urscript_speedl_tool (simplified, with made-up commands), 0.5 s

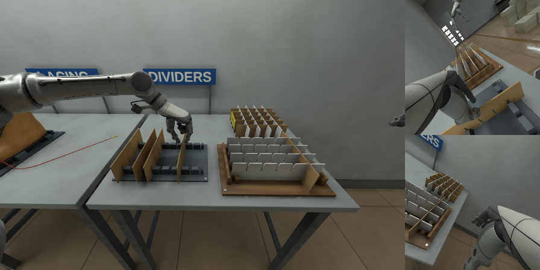R 512 188 287, 0 100 0, 15 0 99, 104, tips 9 -10 133, 25 112 135, 7 113 135, -11 113 131. L -79 328 463, 4 100 0, -100 4 1, 5, tips 16 -35 134, 17 -66 136, 6 -47 80, -10 -43 71. Base. Head 9 33. Camera 438, 0 55 83, 100 0 0

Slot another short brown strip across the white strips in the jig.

right: speedl(in_tool([0.000, 0.000, 0.000, 0.00, 0.00, 0.00]), a=5)
right: rq_move(0)
right: set_thumb([0.000, 0.000, 0.000])
right: set_index([0.000, 0.000, 0.000])
right: set_middle([0.000, 0.000, 0.000])
right: set_ring([0.000, 0.000, 0.000])
left: speedl(in_tool([-0.003, 0.006, 0.054, 0.01, -0.02, 0.02]), a=5)
left: rq_move(244)
left: set_thumb([0.000, 0.000, 0.000])
left: set_index([0.000, 0.000, 0.000])
left: set_middle([0.000, 0.000, 0.000])
left: set_ring([0.000, 0.000, 0.000])
set_base([0.000, 0.000, 0.000])
set_head([0.00, 0.00])
